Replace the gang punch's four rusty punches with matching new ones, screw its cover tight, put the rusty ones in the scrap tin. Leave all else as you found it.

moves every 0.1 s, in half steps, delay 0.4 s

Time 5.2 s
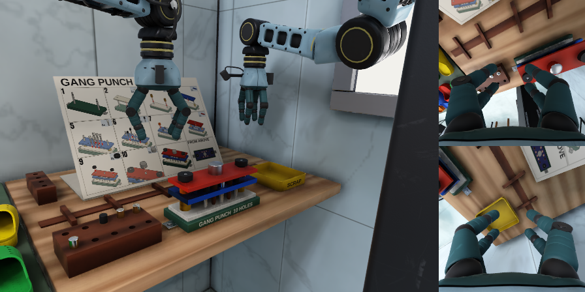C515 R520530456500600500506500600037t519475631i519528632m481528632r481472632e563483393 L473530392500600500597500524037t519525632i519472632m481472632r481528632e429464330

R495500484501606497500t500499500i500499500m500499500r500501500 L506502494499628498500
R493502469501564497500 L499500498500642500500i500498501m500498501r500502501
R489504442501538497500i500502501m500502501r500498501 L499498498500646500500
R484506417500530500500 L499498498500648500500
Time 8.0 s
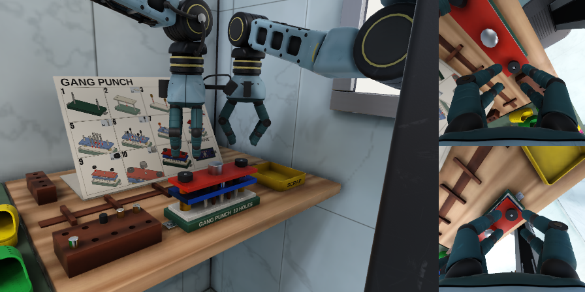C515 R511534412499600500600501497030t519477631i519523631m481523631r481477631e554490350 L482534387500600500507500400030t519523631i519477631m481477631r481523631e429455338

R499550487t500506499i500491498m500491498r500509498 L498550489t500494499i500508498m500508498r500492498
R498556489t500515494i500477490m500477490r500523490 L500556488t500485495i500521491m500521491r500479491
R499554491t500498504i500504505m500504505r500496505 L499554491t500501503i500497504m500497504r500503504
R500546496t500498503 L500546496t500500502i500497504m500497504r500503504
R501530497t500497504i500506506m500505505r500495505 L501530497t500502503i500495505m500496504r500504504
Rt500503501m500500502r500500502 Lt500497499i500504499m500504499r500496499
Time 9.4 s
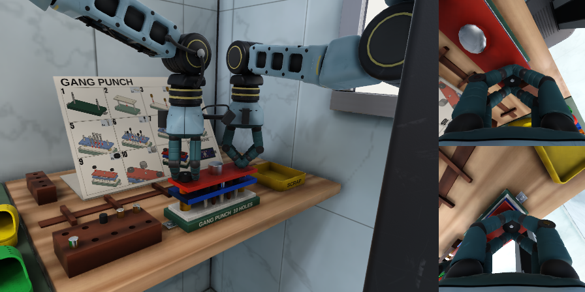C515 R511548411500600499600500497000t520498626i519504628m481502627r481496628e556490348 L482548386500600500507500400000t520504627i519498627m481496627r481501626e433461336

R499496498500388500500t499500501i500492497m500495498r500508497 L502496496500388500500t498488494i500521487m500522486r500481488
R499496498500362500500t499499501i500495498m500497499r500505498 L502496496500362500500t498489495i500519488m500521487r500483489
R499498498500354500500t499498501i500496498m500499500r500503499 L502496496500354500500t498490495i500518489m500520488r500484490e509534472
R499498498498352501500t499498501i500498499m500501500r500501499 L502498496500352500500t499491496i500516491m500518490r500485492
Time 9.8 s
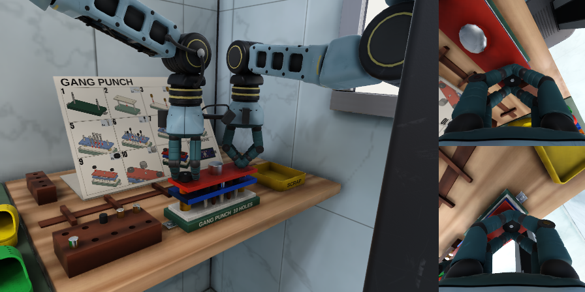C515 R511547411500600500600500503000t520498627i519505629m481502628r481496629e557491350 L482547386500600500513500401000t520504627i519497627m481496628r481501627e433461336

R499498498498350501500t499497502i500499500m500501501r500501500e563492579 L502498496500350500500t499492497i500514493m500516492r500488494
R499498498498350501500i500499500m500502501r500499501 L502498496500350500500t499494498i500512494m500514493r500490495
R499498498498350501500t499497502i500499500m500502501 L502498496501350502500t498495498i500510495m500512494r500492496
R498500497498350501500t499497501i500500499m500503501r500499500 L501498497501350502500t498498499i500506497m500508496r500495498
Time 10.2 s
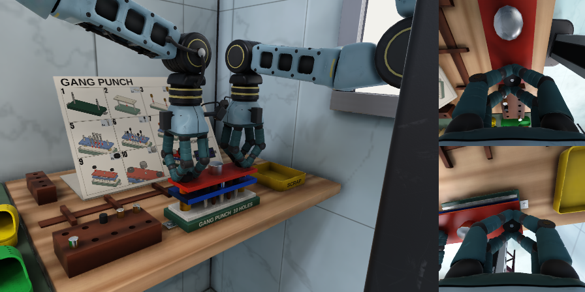C515 R511547411501600500572499569000t520496629i519506630m481504629r481495629e568491360 L482547386500600500576500435000t520504628i519497628m481496628r481502627e434466332

R499500498498350501500 L501500497501350502500t498499500i500503499m500505498r500498499
R500500496498350501500i500501500r500499500 L501500497502350499500t499500500i500501499m500503499r500500501e527536470
R498500497500350500500m500504501 L501500497500350500500t499501501i500501500m500502500r500501501
R500500496500350500500r500498501 L501500497500350500500t499502501i500499500m500501500r500502501
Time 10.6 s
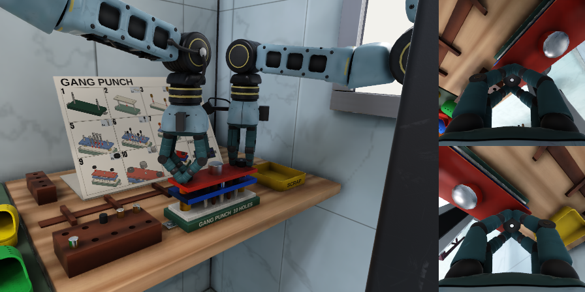C515 R511547411501600500497500600000t520494630i519507630m481504629r481494630e576489372 L482547386500600500599500512000t520504628i519497628m481495629r481502628e436472328

R498500497500350500500 L501500497500350500500i500499501m500501500r500503501
R500500496497350499500 L501502497500350500500t499502501i500498501m500499500e524522481
R500498496497352499500 L501502497500348500500r500503501e514512492
R501500497499352498500 L501502497500348500500t499502501i500498501r500503501e506504499
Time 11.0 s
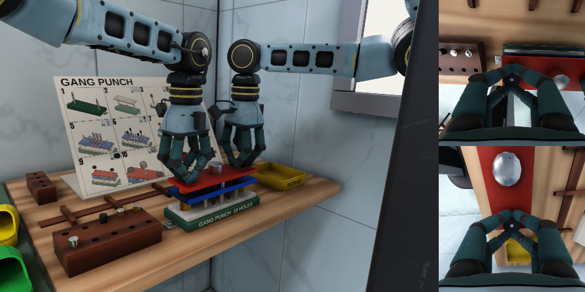C515 R510547411500600501424500565000t519493630i519508630m481504629r481494630e582484384 L482547386500600500558500582000t520505629i519495629m481494630r481503629e440477323

R501500497500352500500 L501502497500350500500e504502500
R501500497500352500500t499499500 L501502497500350500500r500504502e503500501
R501500497500352500500 L501502497500350500500m500498501e501500502
R501500497500352500500 L499502498500350500500i500497501e501500502
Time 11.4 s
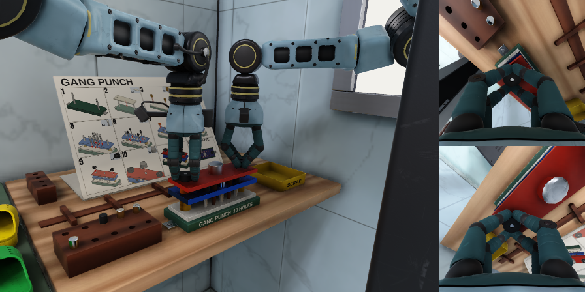C515 R510547411500600500401500486000t519492630i519508630m481505629r481492630e584479394 L482547386500600500478500597000t520506630i519495629m481494630r481504629e443479321

R501500497500352500500 L499502498500350500500e504502500
R501500497500352500500i500499500 L499502498500350500500
R501500497499352498500t500501500m500501501r500501500 L499502498500350500500
R502500499500352500500i500498500 L500502496500350500500
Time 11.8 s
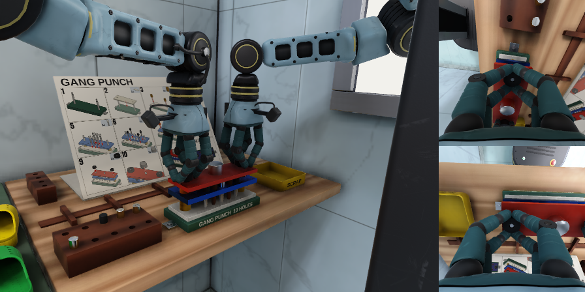C515 R510547411500600501444500417000t519492630i519508630m481505629r481492630e584473401 L482547386500600500413500549000t519507630i519495629m481493630r481505629e443479321

R502500499500372500500t499500500i500499500m500502501 L500502496500370500500t499502500i500497501m500499500r500503501
R502500499500410500500t499496500i500504500m500507501r500496500 L500502496500408500500t499506500i500493501m500496500r500507501
R501500497500476500500t499491501i500508501m500512502r500491501 L500502496500472500500t499509501i500490502m500492501r500511502
R501500497500548500500t500490501i500510501m500513502r500490501 L500502496500546500500t500509501i500489501m500491500r500511501
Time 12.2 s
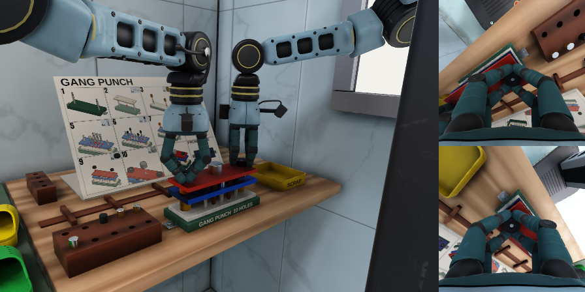C515 R510547411500600500523500403000t519492630i519508630m481505629r481492630e583469407 L482547386500600500405500469000t519507630i519494629m481492631r481506630e446482319

R501498497500604500500t500491501i500510501m500512502r500491501 L501500497500602500500i500492501m500492501r500509501
R499498498500634500500m500506501r500494500 L499500498500634500500i500496500m500495500
R499500498500644500500t500499500i500503500m500502500r500497500 L499500498500644500500t500502500m500498500r500502500
R499500498500648500500r500499500 L498500497500648500500t500501500
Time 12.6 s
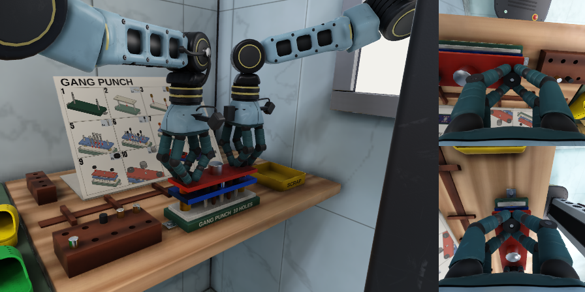C515 R510547411500600500562500422009t518487631i519512631m481511630r481488631e583467408 L482547386500600500428500431010t518514631i519487631m481487631r481512631e449483317

R501500497500648500500i500499500r500501500 L498500497500648500500
R501500497500648500500 L498500497498648501500
R501500497499648498500 L499500498500648500500
R499500498500648500500e496536454 L499500498500648500500
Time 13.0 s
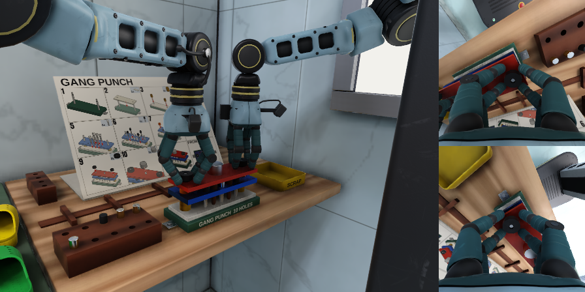C515 R511547411500600500495500400022t519481631i519519631m481519631r481481631e584471404 L482547386500600500400500496020t519518631i519482631m481482631r481518631e443479321

R499498498502650499500 L499500498500648500500
R501500497502648499500 L499500498500648500500
R501500497502648499500 L499500498500648500500
R501500497500648500500 L501500497500648500500t499500500
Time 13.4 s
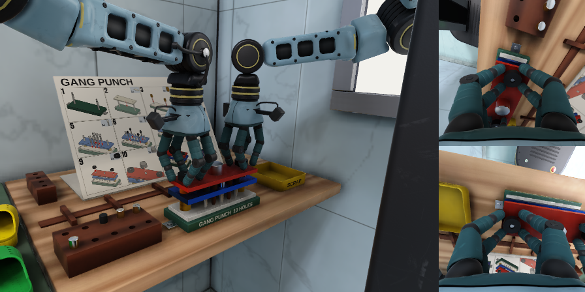C515 R511547411500600500423500437021t519481631i519518631m481518631r481482631e584476398 L482547386500600500430500571020t519518631i519482631m481482631r481518631e438474326

R501500497500648500500 L501500497500648500500
R501500497500648500500 L500500496500648500500
R501500497502648499500 L499500498500648500500
R501500497502648499500 L499500498500648500500
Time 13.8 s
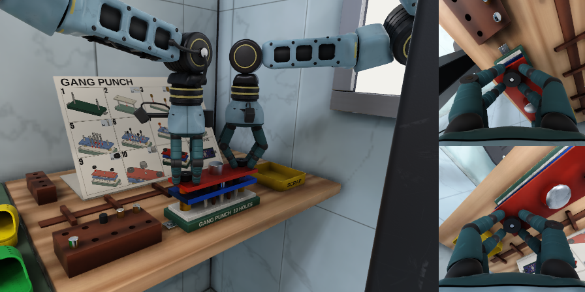C515 R510547411500600500401500515020t519481631i519518631m481518631r481482631e583482389 L482547386500600500506500600020t519518631i519482631m481482631r481518631e435468330

R500500496502648499500 L499500498500648500500t501500500
R501500497500648500500 L499500498500648500500
R501500497500648500500 L499500498500648500500
R501498497500648500500 L499500498500650500500r500499500
